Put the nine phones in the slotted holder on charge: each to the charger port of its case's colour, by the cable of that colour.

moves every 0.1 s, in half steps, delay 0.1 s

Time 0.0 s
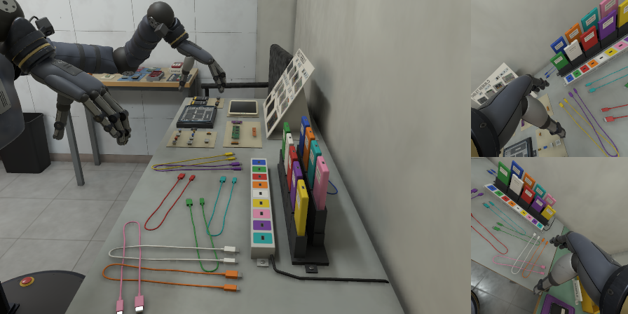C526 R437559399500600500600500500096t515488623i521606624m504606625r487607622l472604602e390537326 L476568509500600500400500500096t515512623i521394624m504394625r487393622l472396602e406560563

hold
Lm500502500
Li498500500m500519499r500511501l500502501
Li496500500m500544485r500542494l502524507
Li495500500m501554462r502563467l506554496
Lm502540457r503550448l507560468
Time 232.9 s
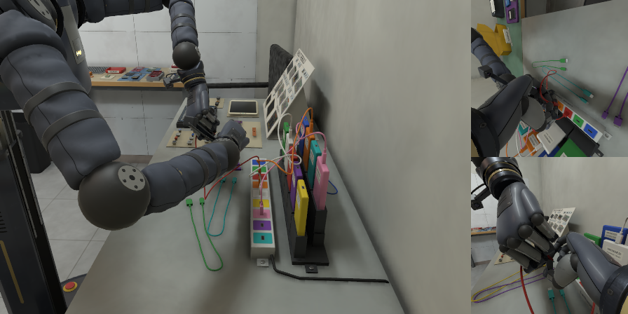C526 R490597479465560572557453567000t517537606i519555607m507545563r490543556l478542551e459566358 L488591476563577506533465588000t518462606i519447608m506456568r490460561l479460555e452507561

Ri502492495
Rt502509496i502490494 Li506524480m500500497r500499497l500499498
Rt501508496i501492495
R498498500t501502499i500497498
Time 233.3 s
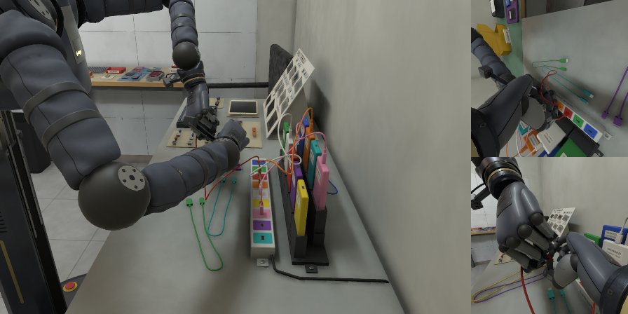C526 R490597479465560572557453567000t518537606i519555607m507545563r490543556l478542551e459566358 L488591476563577506533465588000t518461606i519446609m507456565r490459558l479460552e452507561

Rt500499500i500501500 Lm500499499r499499499l500499499
R501498496t500497500i500502500
R506496491t500496500i499503500
R515490479t500495500i499504499 Lt504476482r500499499
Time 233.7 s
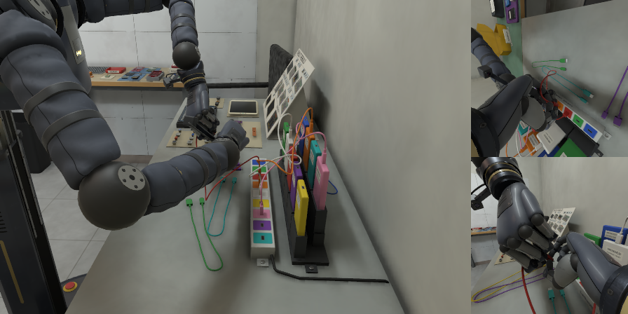C526 R490596478465560572557453567001t517535606i519558608m507545563r490543556l478542551e459565357 L488591476563577507533465588000t518462606i519447609m507456563r490458556l478458551e452507561

R526482467t500489501i499513499m500499505r500500503l500499504 L502500499
R533476456t499482504i498520500m500499506r500499504l500499503 L515490487
R537472449t497482510i497524513m500500506r500498507l501498505 L533476473500498502500
R541468440495498497500t497484512i498514513m499500506r500499504l500500503e508460467 L546466464493484503500
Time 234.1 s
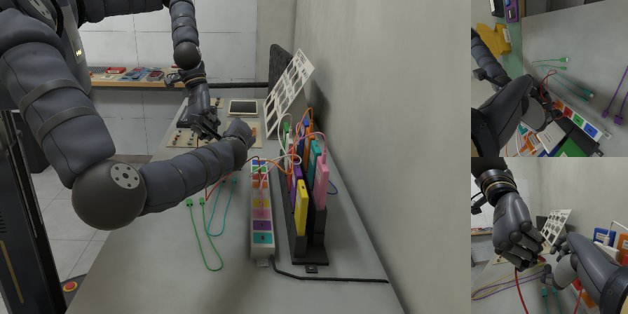C526 R495592471465560572557453567024t517520609i517575608m507544568r490542559l478541554e458562353 L490590474563577507533465588000t518462606i519447609m507455563r490457556l478458551e454505558

R541466430488494491500i499507509m499500505r499501503l500500503e513444462 L550464461487468503500
R532470409478492487500i500502503r500500502l500500502e504432450 L548468464482452506500
R520478390473490483500t500498502m500500502r500500502e488426440 L544472469478442507500
R504486380468490478500t501498501l501500501e474422436 L537476472476438507500
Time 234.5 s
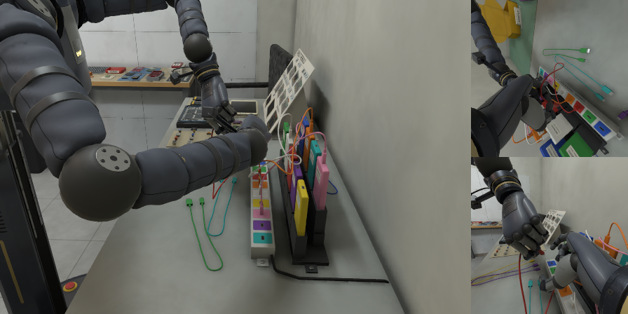C526 R503587453467570563551457574042t514508619i515587621m506544573r490541564l478540558e458548342 L500583467557581515510475596000t518462606i519447609m507455563r490457556l478458551e457509553

R494492379467488476500r500499501l501500501e465424440 L535478475476436507500
R487498382465486475500r500499501 L534480477476436507500
R487500382462486477500r500499501l500499501 L534482479475436509500e516526469
R487500382462486477500 L533484481477438509500e517522465
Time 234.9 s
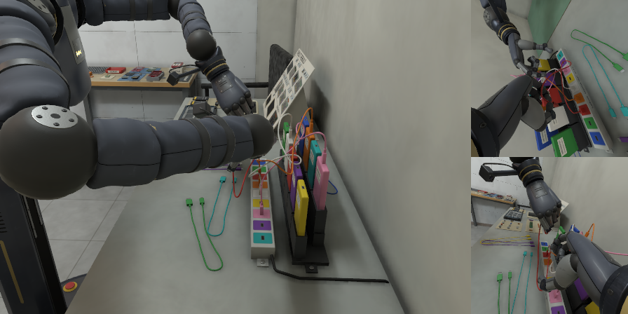C526 R502586427477588541537469588044t515506620i515587621m506544574r490541565l479540559e450533330 L507579462543587524465492593000t518462606i519447609m507455563r490457556l478458551e460516548

R487500382463488475500 L535484484478438507500e514528466
R487502382464488477500 L535486484476436507500e515526461
R487502382468488480500 L537488484476436507500
R488502392473490483500 L536490486478436507500
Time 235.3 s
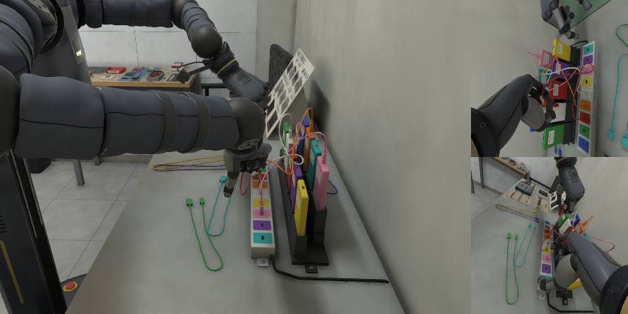C526 R500587400491599514526489596044t515506620i515587621m506544574r490540566l478539559e439520323 L514576458526594524427502568000t518462606i519447609m507455563r490457556l478458551e463522540

R491500407480492487500 L538490486478438507500
R493500433488496491500 L540494489476438507500
R495502453493498496500 L544494490476436507500e509514453
R497502477 L545496490478436507500e511508443
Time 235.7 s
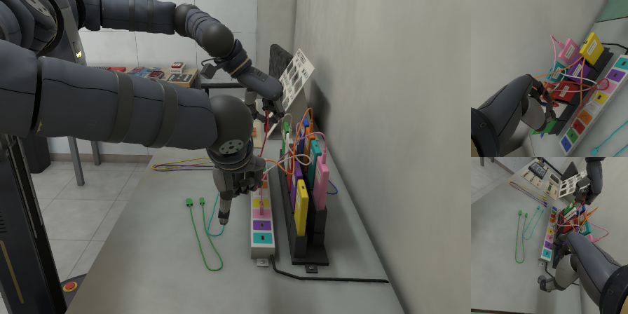C526 R498587382500600501521499598044t515506620i515587621m506544574r490540566l478539559e432511321 L522575455510598516404506527000t518462606i519447609m507455563r490457556l478458551e466526530

R499500494498500500500 L547500491478438507500e509508443
L545506490480444508500
L543506492482454506500
R500500502 L537514492487466503500
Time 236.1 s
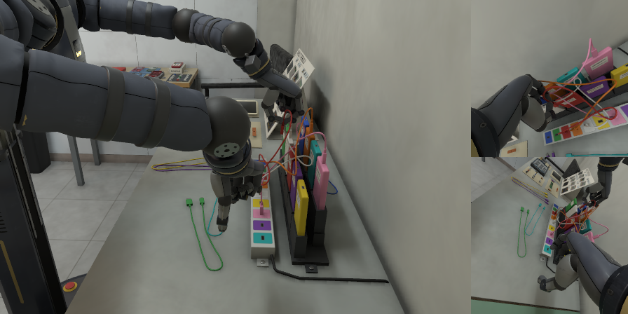C526 R498587380500600500521500598044t515506620i515587621m506544574r490540566l478539559e431511321 L532575453500600502401500483000t518462606i519447609m507455563r490457556l478458551e467528518

L528524494492480500500
L517524496496492499500
L506520499
L500514500
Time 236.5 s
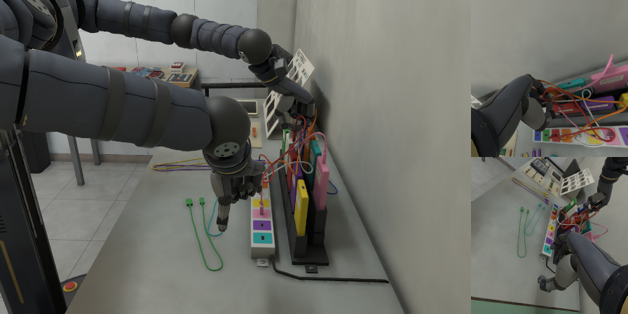C526 R498587380500600500521500598044t515506620i515587621m506544574r490540566l478539559e431511321 L537579451499600497404498471000t518462606i519447609m507455563r490457556l478458551e467530513

L500508502500500500500
hold
L500500500
hold
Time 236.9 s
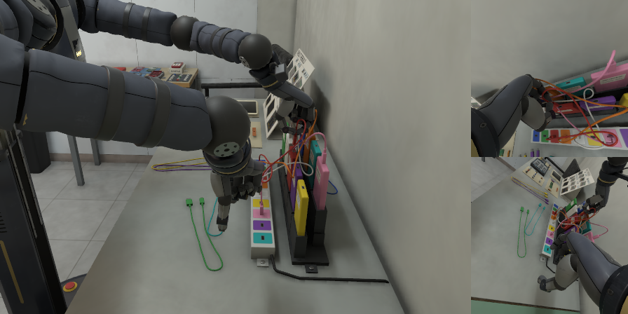C526 R498587380500600500521500598044t515506620i515587621m506544574r490540566l478539559e431511321 L537581451499600497404498471000t518462606i519447609m507455563r490457556l478458551e467531513

hold
L498506500503498495500
L497512497507496489500
L497512497504496491500
L499510498
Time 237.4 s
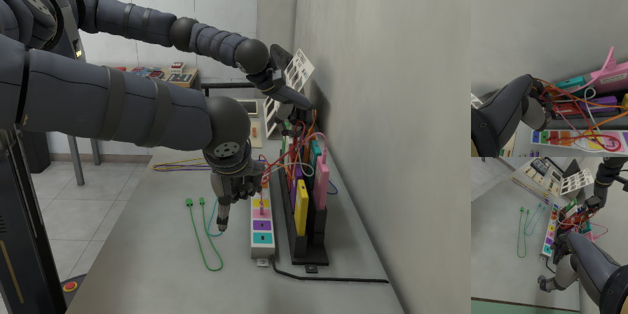C526 R498587380500600500521500598044t515506620i515587621m506544574r490540566l478539559e431511321 L536583451504600500405504469000t518462606i519447609m507455563r490457556l478458551e467532512

L500510500
L500512500
L498514500
L498516500
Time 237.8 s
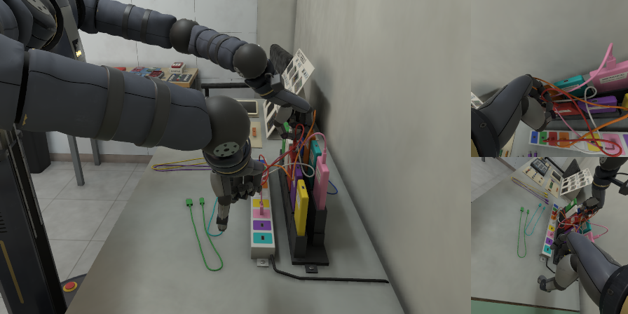C526 R498587380500600500521500598044t515506620i515587621m506544574r490540566l478539559e431511321 L536584451505600499405505468000t518462606i519447609m507455563r490457556l478458551e467533512

L498516500
hold
hold
L498518500
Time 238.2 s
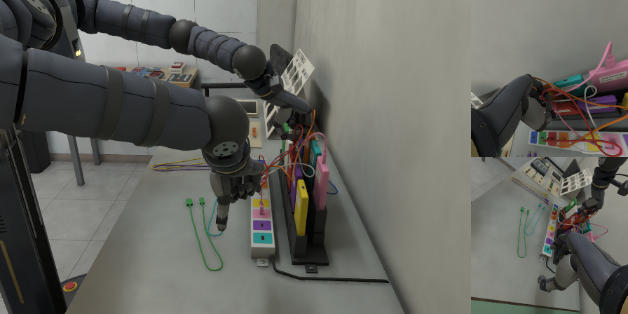C526 R498587380500600500521500598044t515506620i515587621m506544574r490540566l478539559e431511321 L536585451505600499405505468000t517462606i519447609m507455563r490457556l478458551e467533512

L498524500
L498528501
L498528501
hold
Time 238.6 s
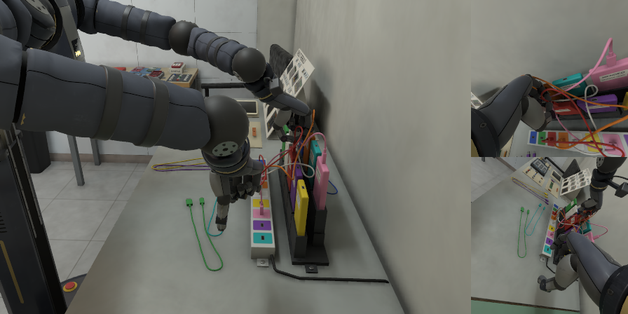C526 R498587380500600500521500598044t515506620i515587621m506544574r490540566l478539559e431511321 L536586451506600499405505468000t517461606i519446608m507455563r490457556l478458551e466534512

hold
hold
Rt501505494i501492487 L499520498t503479485i505521483r500500501l500500501
Rt501513486i501489486 L499516498t501490495i502509492m500501505r500500503l501501503
Ri501490489 Lt500504500i499494498m500499507r500502508l501502507
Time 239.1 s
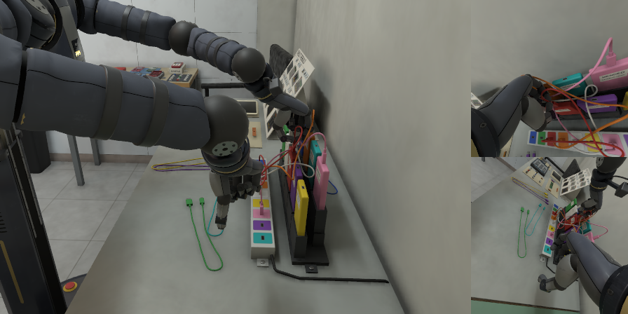C526 R498587380500600500521500598033t516513614i516578611m506544574r490540566l478539559e431511321 L536586451505600499405505468000t518461605i520446608m507456564r490458557l478459552e466534512

Rt501509492i501490497 L499514498t500510502i499489500m500499508r500502505l500502505
Rt501508498i501489500 L499508498t500513503i497487502m500500506r500501502l500501503
R501500504i500499500 L498500500t500513504i497490502m500501504r500500502l500500503
R501498523500498498500t501507498i501495497m500500498r500500499l501500499 L500488502t500507502i498493501e503486503
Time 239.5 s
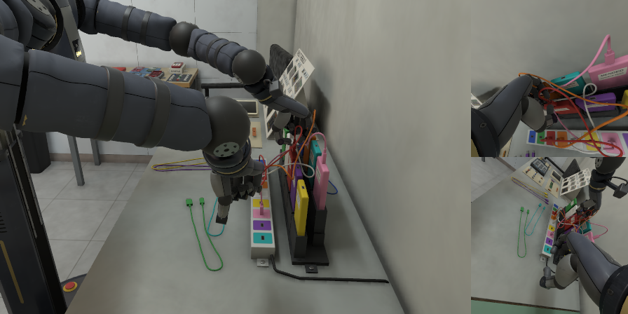C526 R498587380500600500521500598017t517524607i517568608m506544574r490540566l478539559e431511321 L536587450505600499405504468013t517473607i518435607m507456573r490459563l478461558e466535512

R503496548500496498500t500501500i500497500m501500500r500500501l501500500 L501476506t500500499r500500502
R504494577499496496500t500499500i500498500m500500501r500500501 L494464509t500497499i499499500r500500502l501500501
R503494599499494494500t500506498i501492497m500500499r500500498l500500499 L487454511i500503500
R502492613500492492500t500503500i500499500m500500501r499500500l500500501 L479446518
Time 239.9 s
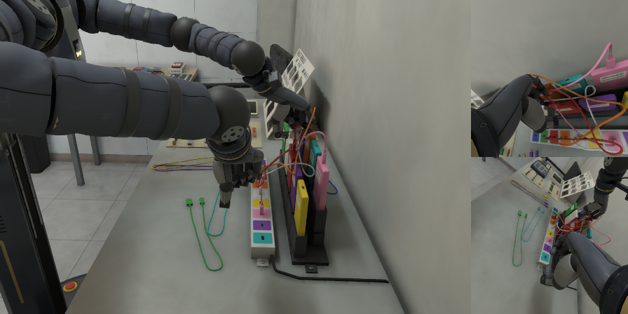C526 R499586395503600500517500598012t517527606i518564606m506544574r490540566l479539559e437517323 L535580452505600500405504468013t517472607i517432608m507456574r490459565l479461560e467531515

R505490620500490492500t501506498i501494498m500500499r500500499l500500499 L470446524
R506490625500488490500t500499501i499503502m500500501r500500501l500500501e571564539 L453464540502502499500i500501500
R505492627500488490500e576560551 L434484561503502497500e488496584
R503492626501488488500 L416496579501502494500e475502605
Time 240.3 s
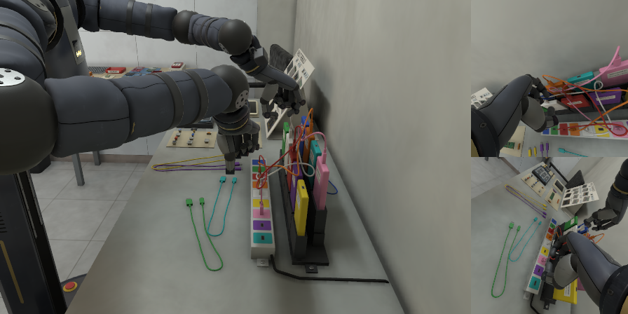C526 R500584421510600500509499600008t517530605i518564607m506543574r490540566l479539559e452531331 L525572460506600501405506469012t517471607i517434608m507456574r490459566l479461560e466528527

R501494626501488488500t500499501 L405496591502502492500e466502611
R502502624501486488500 L403500596504504491500e455504613
R504514622499486485500 L409504600504504491500e445504610
R504526620499486485500 L423514609504504491500e431508611
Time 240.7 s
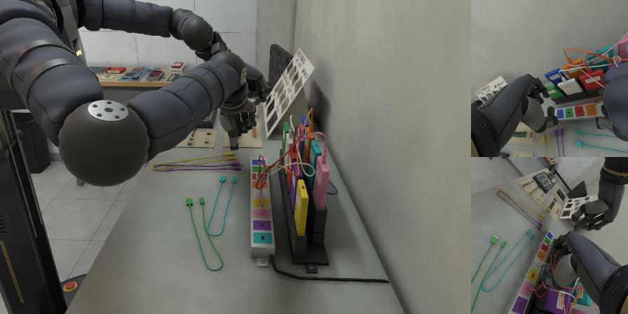C526 R501585448519598502499499600010t517529606i518565607m506544574r490540566l479539559e468542348 L506571480514599502405514472012t517472606i517434608m507456574r490459566l479461560e457529551

R505534618501488488500 L437524617504504491500e416508612
R503540618501488488500 L451534622505504489500e402504610
R501542617501488488500 L458538624505504489500e390500601
R503542616501488488500 L462540625504504491500e378496592
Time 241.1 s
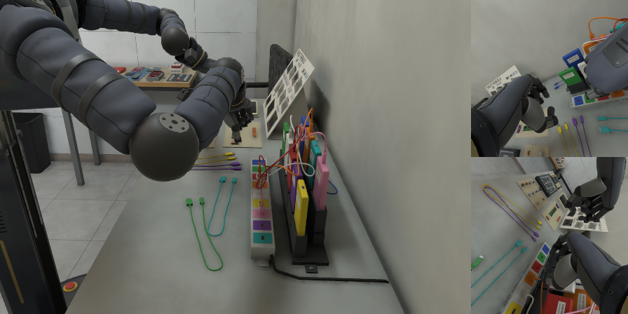C526 R503592473527596504490499599010t517529606i518565607m506544574r490540566l479539559e478552370 L495578506523597505406523475012t517472606i517434608m507456574r490459566l479461560e437530575

R503542616500490490500 L465538621504502491500
R504548614500492492500 L470534608504502493500
R505552608502492492500 L474530593503502495500
R505560585 L482522568
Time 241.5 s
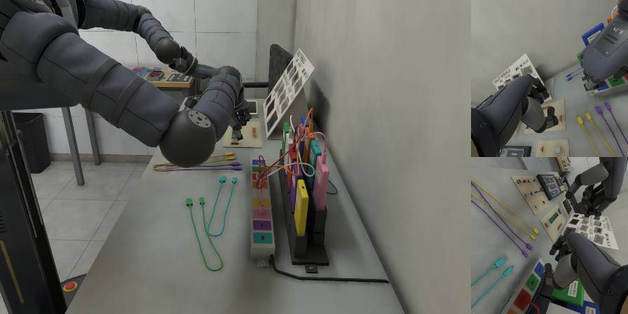C526 R504602498532594505483500599010t517529606i518565607m506544574r490540566l479539559e481558393 L489585529528596507407529478012t517472606i517434608m507456574r490459566l479461560e411528588

R504562561 L487514544500500498500
R502558535 L495506519
R502548517
R501532504
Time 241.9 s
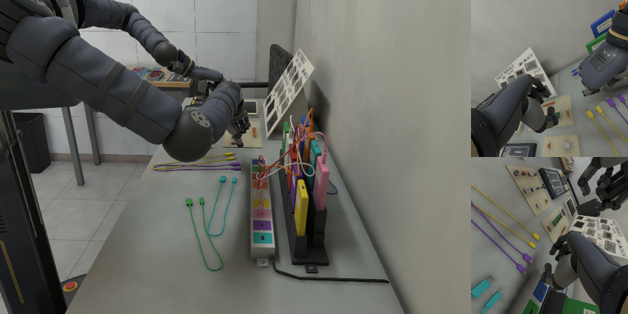C526 R504614507533594506482500598010t517529606i518565607m506544574r490540566l479539559e478563404 L487587535529595507407530478012t517472606i517434608m507456574r490459566l479461560e405528590

R500518502 L500500500
R500508500
hold
hold
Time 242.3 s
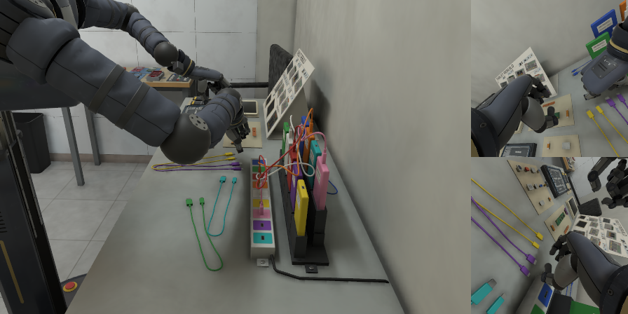C526 R504616508533594506482500598010t517529606i518565607m506544574r490540566l479539559e478564404 L487587535529595507407530478012t517472606i517434608m507456574r490459566l479461560e405528590

hold
R500514500
R500530500500498498500
R498544500
R498552500
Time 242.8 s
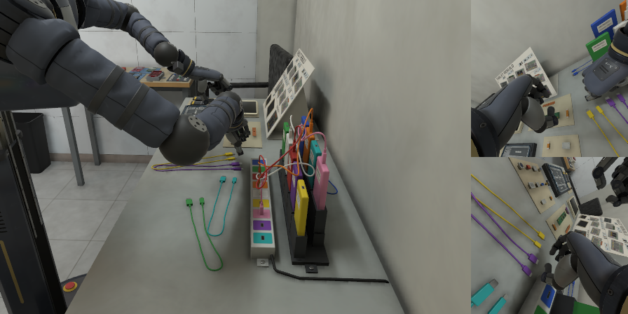C526 R504620508534594507482500598010t517529606i518565607m506544574r490540566l479539559e476566405 L487587535529595507407530478012t517472606i517434608m507456574r490459566l479461560e405528590

R498548500498500500500
R500536502
R500524502
R500516500
